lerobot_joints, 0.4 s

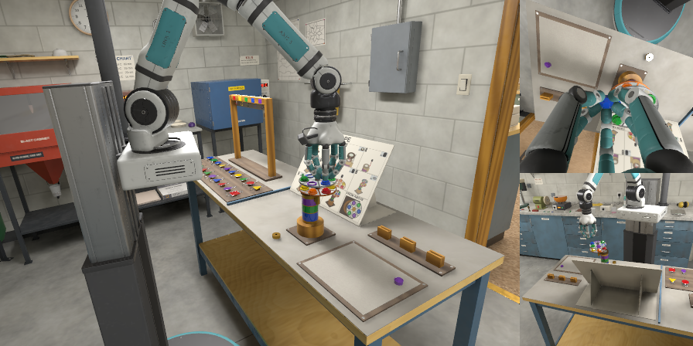R joints 18 20 117 -1 43 -83, 499 -142 243, 0 -1 -100, 42 91 -1, 16, tips 0 -17 146, 17 -5 147, 9 13 147, -9 12 146, -15 -5 146. Torso joints 806. Base. Camera 121 -896 535, 23 92 -32, 96 -26 -6
{"j1.pos": 17.9, "j2.pos": 20.2, "j3.pos": 117.2, "j4.pos": -0.6, "j5.pos": 42.6, "j6.pos": -82.8, "grip.pos": 10, "thumb_x.pos": 0.0, "thumb_y.pos": -17.4, "thumb_z.pos": 146.4, "index_x.pos": 17.1, "index_y.pos": -5.3, "index_z.pos": 146.6, "middle_x.pos": 9.4, "middle_y.pos": 13.2, "middle_z.pos": 146.6, "ring_x.pos": -8.7, "ring_y.pos": 12.1, "ring_z.pos": 146.4, "little_x.pos": -14.9, "little_y.pos": -4.8, "little_z.pos": 146.0, "t1.pos": 806.5, "forward.pos": 0.0, "left.pos": 0.0, "turn_left.pos": 0.0}

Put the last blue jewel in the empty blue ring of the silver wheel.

{"j1.pos": 7.1, "j2.pos": 16.1, "j3.pos": 118.0, "j4.pos": 0.0, "j5.pos": 45.9, "j6.pos": -72.5, "grip.pos": 1, "thumb_x.pos": 0.0, "thumb_y.pos": -8.4, "thumb_z.pos": 141.6, "index_x.pos": 4.2, "index_y.pos": -1.4, "index_z.pos": 139.8, "middle_x.pos": 2.4, "middle_y.pos": 2.5, "middle_z.pos": 139.7, "ring_x.pos": -0.9, "ring_y.pos": 2.4, "ring_z.pos": 139.6, "little_x.pos": -4.0, "little_y.pos": -1.7, "little_z.pos": 140.0, "t1.pos": 806.5, "forward.pos": 0.0, "left.pos": 0.0, "turn_left.pos": 0.0}
